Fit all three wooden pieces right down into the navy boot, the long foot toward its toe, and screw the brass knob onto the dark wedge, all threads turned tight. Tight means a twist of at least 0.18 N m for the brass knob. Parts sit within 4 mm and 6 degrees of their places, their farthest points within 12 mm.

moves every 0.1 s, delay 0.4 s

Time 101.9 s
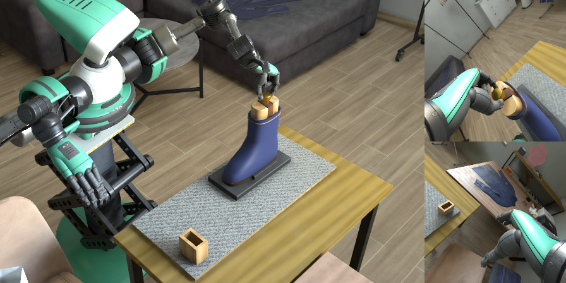C539 R421717473500600500581500441096t515488623i521606624m504606625r487607622l472604602e335720498 L540732597500600500417500444015t517474624i518431626m507456569r490459562l479459556e501695667

Lt504501500i496500500
Lt504500500
Lt502496499i498504499
Lt501491499i500509499
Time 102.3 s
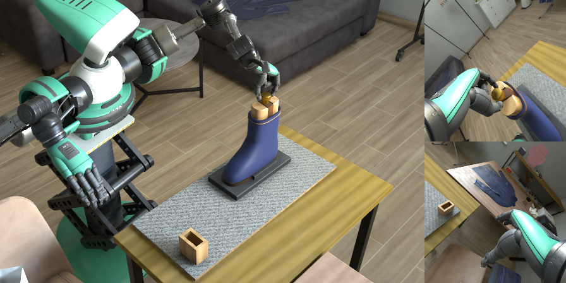C539 R421717473500600500581500441096t515488623i521606624m504606625r487607622l472604602e335720498 L540732597500600500417500445021t513478624i519428626m507456569r490459562l479459556e501695667

Lt500487498i501513498
Lt498489499i502513498
hold
Lt498490498
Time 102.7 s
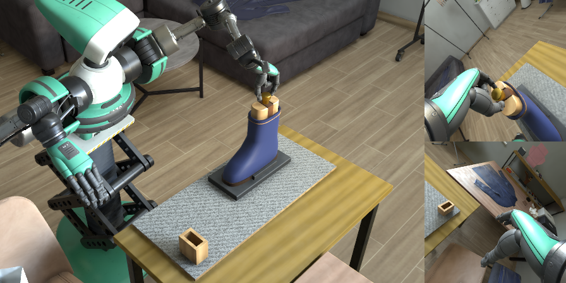C539 R421717473500600500581500441096t515488623i521606624m504606625r487607622l472604602e335720498 L540732597500600500417500445021t518478624i515429626m507456569r490459562l479459556e501695667

hold
Lt497491498i502512497
Li503512497
hold
Lt497490498
hold
Lt499491498i502511497
Lt498496498i501506498
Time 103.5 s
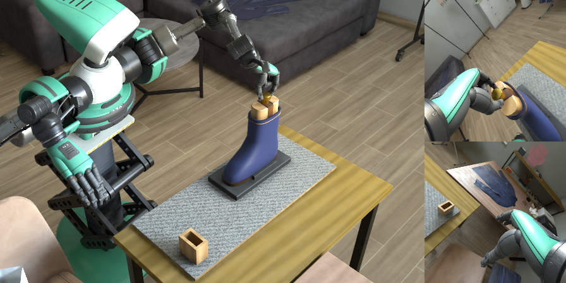C539 R421717473500600500581500441096t515488623i521606624m504606625r487607622l472604602e335720498 L540732597500600500417500445015t517474625i516431626m507456569r490459562l479459556e501695667

Lt498503499i501499499
R500500500 Lt497505500i501497500
hold
Lt500503500i500499500
Li499499500
hold
L500500501t499500500
Li498500500m500501504r500500502l500500501
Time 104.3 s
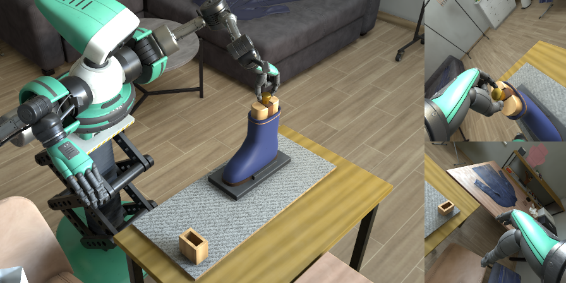C539 R421717473500600500581500441096t515488623i521606624m504606625r487607622l472604602e335720498 L540732597500600500417500445020t515478624i517428625m507456569r490459562l479459556e501695667

Lm500501505l500502503
Li499501500r500501504l500502504
Lt500496500i500505500
hold
Lt500496500i500505500
Lt500497501i500500499
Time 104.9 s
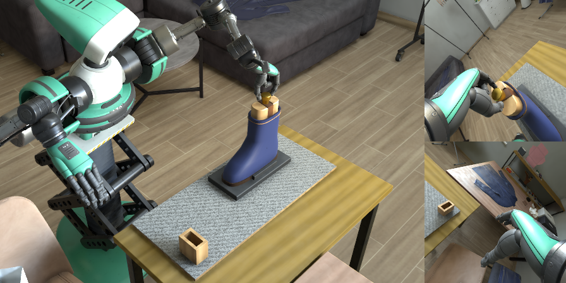C539 R421717473500600500581500441096t515488623i521606624m504606625r487607622l472604602e335720498 L540732597500600500417500445022t515479624i515428625m507457573r490459563l478460557e501695667

Lt501496500i501506499
Lt502480494i503523493m500500498r500500498l501499498
Lt504465485i506537484m500500497r500500497
Lt505460481i508542479m500500497l501499497
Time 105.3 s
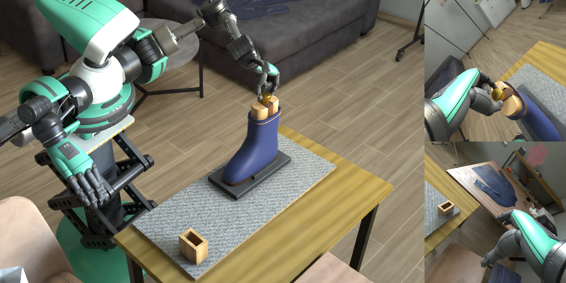C539 R421717473500600500581500441096t515488623i521606624m504606625r487607622l472604602e335720498 L540732598500600500417500445017t515476624i515431626m507457574r490460566l478461560e501695667

L499499500500503500500m500500497r500500497l501500497
L499499500500507499500t505459480i508542478m500500497r500500497
L500499500499510500500t505460481m500500497r500500497l500500498
L500499500499511500500t504460481m500500497r500500497l500500498
L500499500500511500500
L500499499500512500500t501460481m500500497r500499497l500499498
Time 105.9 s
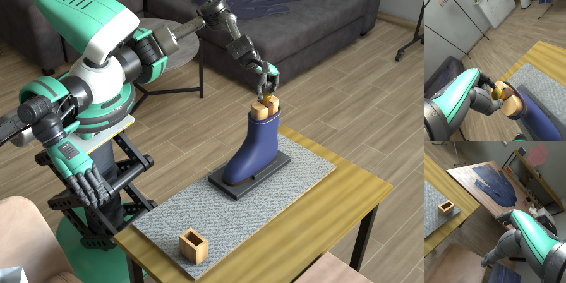C539 R421717473500600500581500441096t515488623i521606624m504606625r487607622l472604602e335720498 L540732597500600500416500446013t515473624i515432625m507457571r490460563l479460557e501695667

L500500500499512500500
L500499500499512500500m500500497r500499498l500499498
L500499500500509500500
L500499499500506499500t498460481m500499498r500499499l500499499
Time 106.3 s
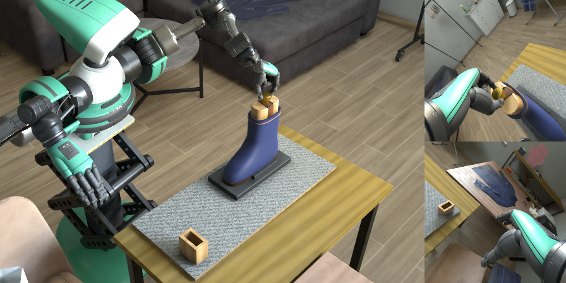C539 R421717473500600500581500441096t515488623i521606624m504606625r487607622l472604602e335720498 L540732598500600500409500459013t519472624i515432625m507456567r490460559l479461554e500696671

L500499499500505499500
L499499499499505500500
L500499499499505500500t497461481r499499499
L500499499500504500500
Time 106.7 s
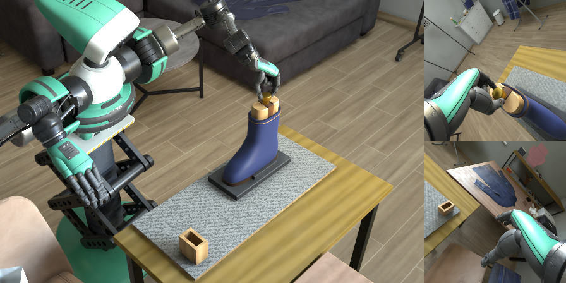C539 R421717473500600500581500441096t515488623i521606624m504606625r487607622l472604602e335720498 L540732598500600500403500474013t520472624i515432625m507456564r490459557l478459552e500698675

L499499499500504500500
L500499499500505500500
L500499499499505500500t495461481i508544477
L500499499499504500500
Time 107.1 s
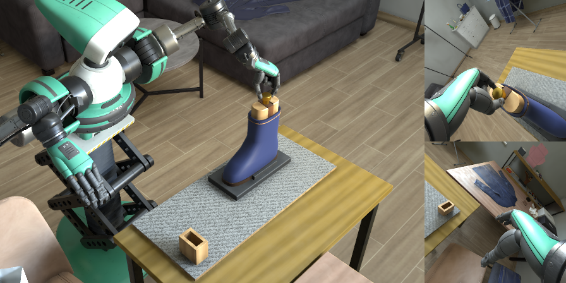C539 R421717473500600500581500441096t515488623i521606624m504606625r487607622l472604602e335720498 L540732598500600500402500480013t520472624i515432625m507455563r490458556l478458551e500699677

L500499499500505500500
L500499499500505500500
L500500500500499500500
hold
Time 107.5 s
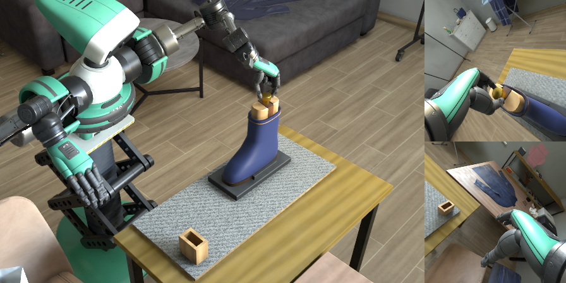C539 R421717473500600500581500441096t515488623i521606624m504606625r487607622l472604602e335720498 L540732598500600500401500485013t520472624i515432625m507455563r490457556l478458551e499700678

hold
Lt495462481i508545476
hold
Lt496470488i506536485
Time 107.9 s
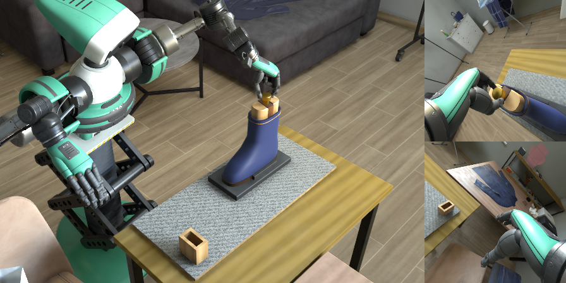C539 R421717473500600500581500441096t515488623i521606624m504606625r487607622l472604602e335720498 L540732598500600500401500488013t519472624i515432625m507455563r490457556l478458551e499700678

L500500500500500500500t498489497i502513497
L500500500500498500500t500501500i500499500
L500500500500497500500i500499500
L500500500500497500500t499501500i500498500
L500500500500497500500t499501500i500498500
Lt499506500i500495500m500500502r500501501l500501501
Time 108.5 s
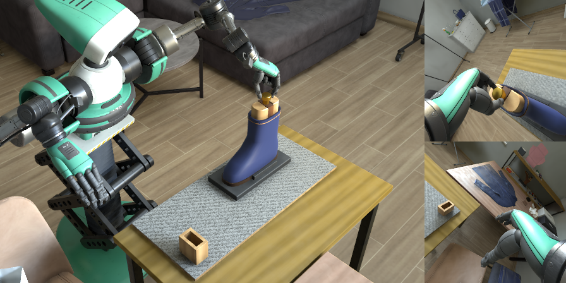C539 R421717473500600500581500441096t515488623i521606624m504606625r487607622l472604602e335720498 L540732598500600500401500486014t518473624i515431625m507455563r490457556l478458551e499700678

L500500500500504500500t498513500i500490500m500501506r500503503l500501504
L500499500500511500500t498516500i501486500r500502506l500501503
L500499501499521500500t498512500m499500506l501502503
L499499501499529500500i501495500m499500506l501502503
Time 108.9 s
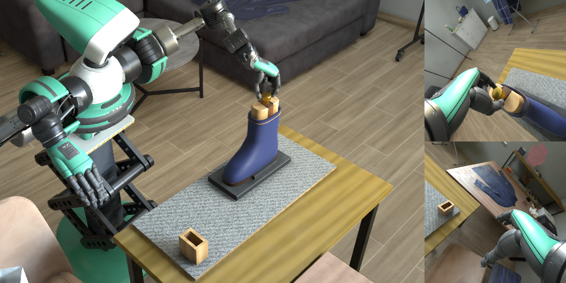C539 R421717473500600500581500441096t515488623i521606624m504606625r487607622l472604602e335720498 L540732597500600500402500481018t518475624i514428626m507455563r490457556l478458551e500700677

L499499501499535500500i500499500r500500502l501501503
L500499500499538499500m500500503r500500502e492515523
L500499500499536499500r500500502l501500502
L500499501499531499500r500500502
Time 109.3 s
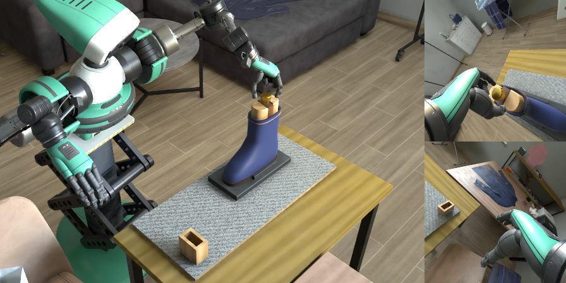C539 R421717473500600500581500441096t515488623i521606624m504606625r487607622l472604602e335720498 L540732597500600500400500497039t516490624i515415626m507456569r490460561l478460555e499702680

L501500501498520501500r500500502l500500502
L502500501497510503500
L502501501495507506500
L502502501493508508500
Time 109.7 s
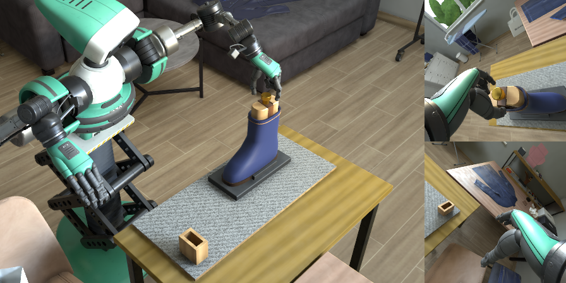C539 R421717473500600500581500441096t515488623i521606624m504606625r487607622l472604602e335720498 L540732597500600500412500548042t515492624i515414626m506456574r490460564l479461558e496708689

L503502501491510510500
L504502502491511510500
L504503502491510509500
L503503501491509508500
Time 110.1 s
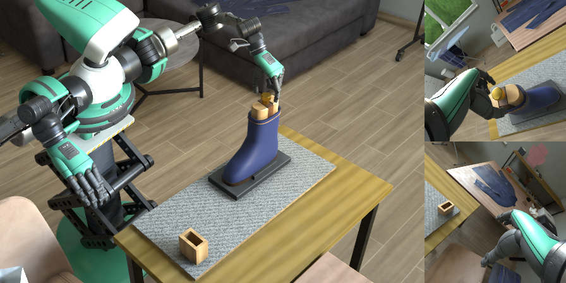C539 R421717473500600500581500441096t515488623i521606624m504606625r487607622l472604602e335720498 L540732598495600497425498566042t515492624i515414626m506456574r490460566l478461560e495711692

L502506501492507506500
L502510501494504504500
L501511501
L500510501500501500500
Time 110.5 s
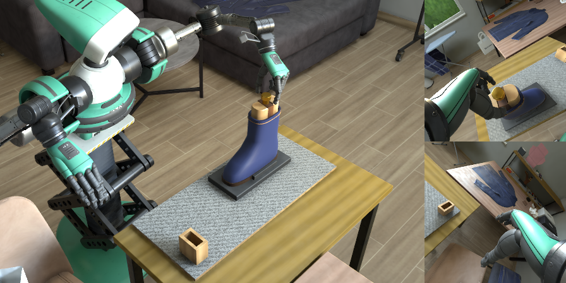C539 R421717473500600500581500441096t515488623i521606624m504606625r487607622l472604602e335720498 L541734598479597486437497577042t515492624i515414626m506456574r490460566l478461560e495714693

L499507500
L499503500500500500500
hold
L500499500
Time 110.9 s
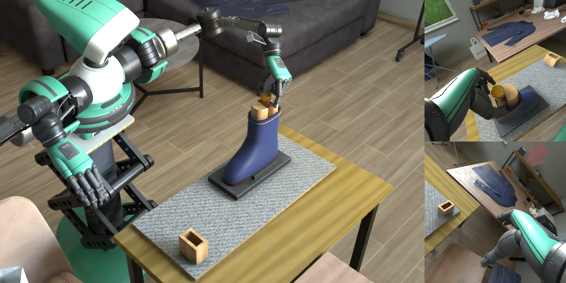C539 R421717473500600500581500441096t515488623i521606624m504606625r487607622l472604602e335720498 L542737598472594480443500582042t515492624i515414626m506456574r490460566l478461560e495716694

Lt500497500i500502500
L500500500t500495500i500504500
L500501500i500504500
L500502500t500496500i500504500
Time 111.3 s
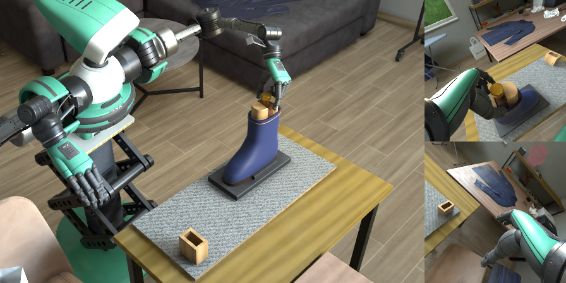C539 R421717473500600500581500441096t515488623i521606624m504606625r487607622l472604602e335720498 L541739598472594480443500582042t515492624i515414626m506456574r490460566l478461560e494717695

L500502500t500496500i500505500
L500502500i500505500
Lt500497500i500505500
L499501500t500498500i500503500
Lt500491499i501509499m500500498r500500498l501499498
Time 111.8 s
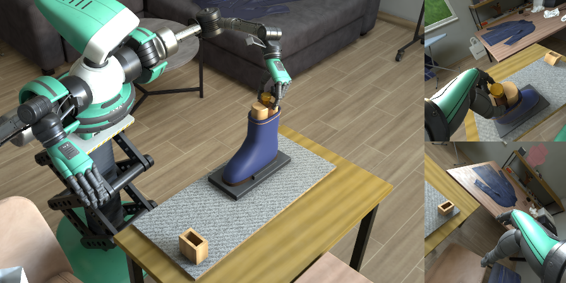C539 R421717473500600500581500441096t515488623i521606624m504606625r487607622l472604602e335720498 L542740598472594480443500582035t515488624i515418626m506456574r490460566l478461560e494717695

L500501500t501485498i502515497m500500497r500500497
L500501500t501483498i502517497m500500497l501499497
L500501500t501482497i502518497m500500497r500500497
Lm500500497r500500497l501500498
L499501500500499500500m500500497l500500498
L499501500500497500500i501518497m500500497r500500497l500500498
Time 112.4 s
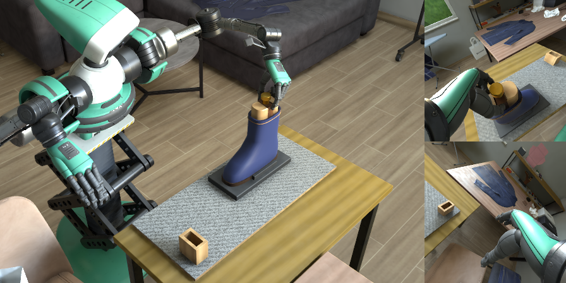C539 R421717473500600500581500441096t515488623i521606624m504606625r487607622l472604602e335720498 L542740597472594480443500582030t516485624i516423625m506456572r490460564l479460558e494717695

L499501501500494500500
L499501501500492500500m500500497r500499497l500499498
L499501501500491500500
L499501501500491500500m500500497r500499498l500499498
L500501500500492501500
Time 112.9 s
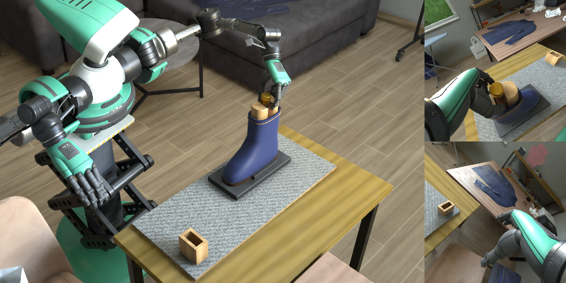C539 R421717473500600500581500441096t515488623i521606624m504606625r487607622l472604602e335720498 L541740598472594480441500581029t515484624i516423625m506456568r490460560l479460555e494717695

L500501500500494501500
L500501500500496500500m500499499r500499499l500499499
hold
hold
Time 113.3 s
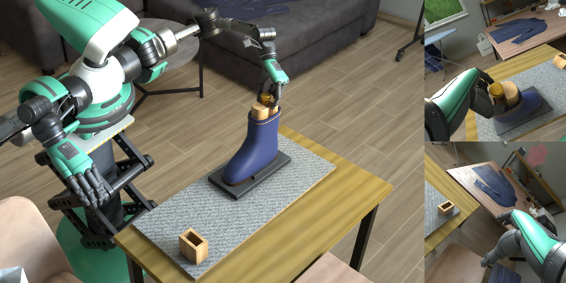C539 R421717473500600500581500441096t515488623i521606624m504606625r487607622l472604602e335720498 L541740598475594477432500573029t515484624i515423625m506456564r490459558l478459553e493718697

L500501499500501500500t503484498i501515497r500499499
L500501499500502500500t503487499i501512498
L500501498500502500500t503489499i501510499
L500501498500502500500t502490499i501509499
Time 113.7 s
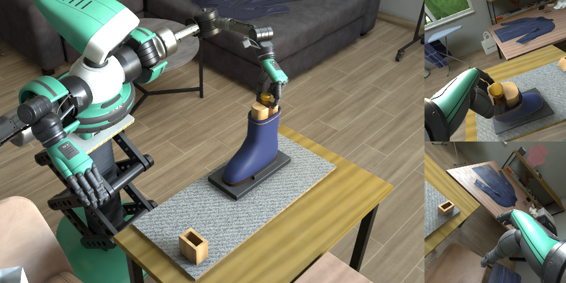C539 R421717473500600500581500441096t515488623i521606624m504606625r487607622l472604602e335720498 L541740598476594475428500569030t514485624i515423625m506455563r490458556l478458551e492718698

L500501498500502500500t502490499i501507499
Lt502491499
Li500506499m500500501r500500501
L500501499t501492500l501501501
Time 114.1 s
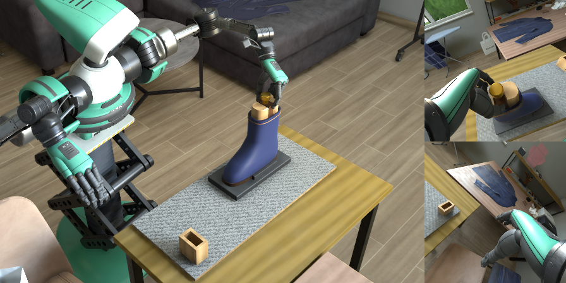C539 R421717473500600500581500441096t515488623i521606624m504606625r487607622l472604602e335720498 L541740598476594476429500571031t515486624i515424625m506455563r490457556l478458551e492718697

Lt501494500i500504500
L500500499t501498500i501501500l500499500
Lt500501500i501500500m500500499r500500499l500499499
L500499499i500499500
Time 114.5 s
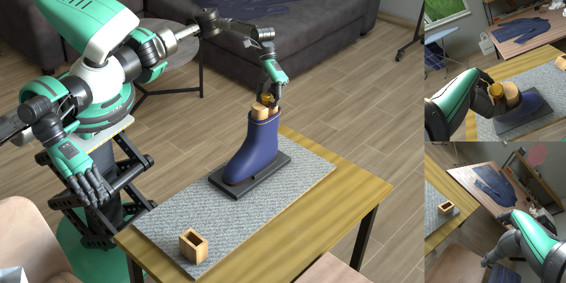C539 R421717473500600500581500441096t515488623i521606624m504606625r487607622l472604602e335720498 L541740598475594476431500572031t515486624i515423625m506455563r490457556l478458551e493718697

L499498499t500502500i500498500
L499493499t500502500i500497500
L500487500t501505500i500493500m500500502r500500501l500501501
L500477500t501510500i500489500m500501506r500503503l501503503e501491496
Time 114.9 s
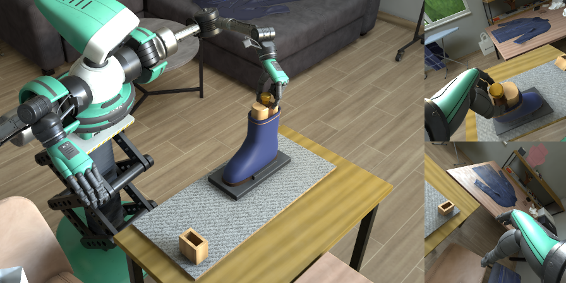C539 R421717473500600500581500441096t515488623i521606624m504606625r487607622l472604602e335720498 L541740598475594476431500572033t515487624i515423625m506455563r490457557l478458551e493718697

L500468500t500514500i500485500m500502507r500502506l500501503e502488494
L499463501t500516500i500483500m500501507r500501504l501501505e503485492
L497464502t500512499i500487499m500500505r500500503l500501504
L490466505m500499504r500500502l500500503
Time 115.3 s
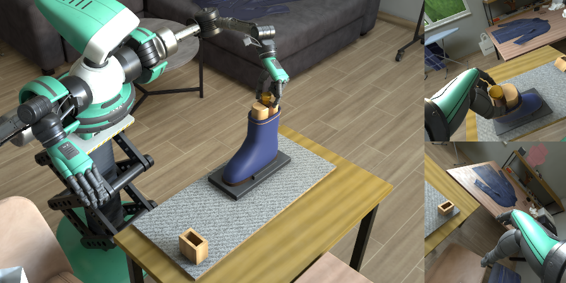C539 R421717473500600500581500441096t515488623i521606624m504606625r487607622l472604602e335720498 L541737597475594476431500572038t515490624i515419625m506455563r490457556l478458551e493717696

L482471509r500500502l500500502
L474477513r500500502
L471482515r500500502
L473488514500501501500r500500502l500500501
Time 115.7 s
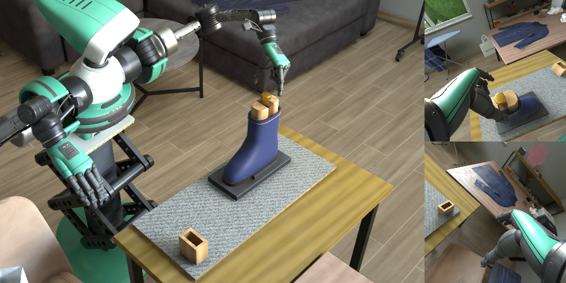C539 R421717473500600500581500441096t515488623i521606624m504606625r487607622l472604602e335720498 L541723598475594476430500572065t515508624i515398625m506457572r490460561l479460556e494712694

L478492511r500500502
L485496508
L491497505l501501501
hold
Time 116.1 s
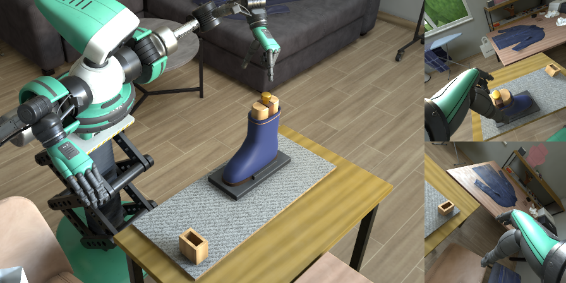C539 R421717473500600500581500441096t515488623i521606624m504606625r487607622l472604602e335720498 L531713603476594476430500572068t515510624i515397624m506456574r490460564l478460558e491712697

hold
L500500500
hold
hold
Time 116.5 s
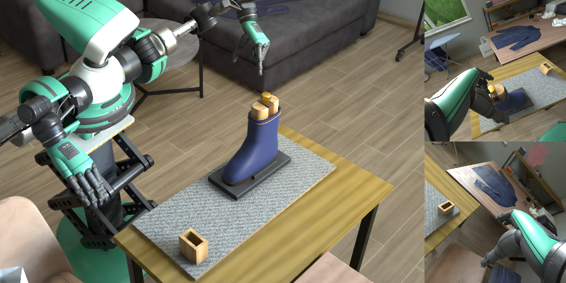C539 R421717473500600500581500441096t515488623i521606624m504606625r487607622l472604602e335720498 L524711607475594476431500572068t515510624i515397624m506456574r490460566l478461559e489714700

hold
hold
hold
hold
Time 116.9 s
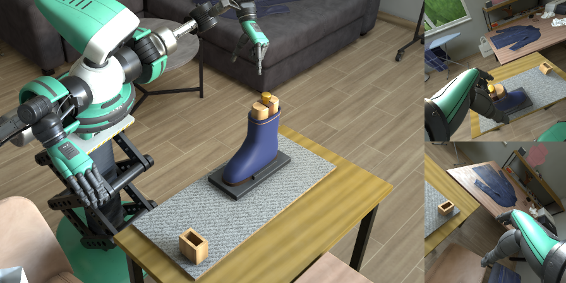C539 R421717473500600500581500441096t515488623i521606624m504606625r487607622l472604602e335720498 L524711607475594476431500572068t515510624i515397624m506456574r491460566l479461560e489714700

hold
hold
hold
hold
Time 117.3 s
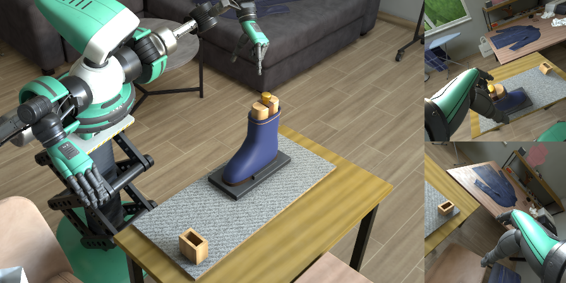C539 R421717473500600500581500441096t515488623i521606624m504606625r487607622l472604602e335720498 L524711607475594476431500572068t515510624i515397624m506456574r491460566l479461560e489714700

done
